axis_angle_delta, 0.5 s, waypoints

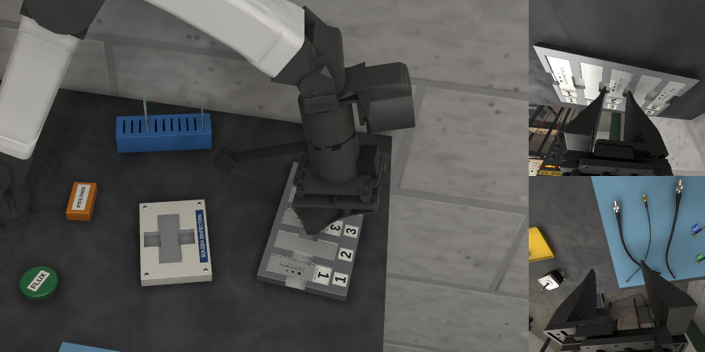R 398 -295 116, -7 -1 -100, 0 100 -1, 75. L 453 346 22, 27 -3 -96, 10 100 -1, 35. Camera 443 -246 711, -7 69 -73, 99 15 5

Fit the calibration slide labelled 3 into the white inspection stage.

left position: -0.1 0.1 -0.4; rotation: 0.82 0.49 0.28 0.2
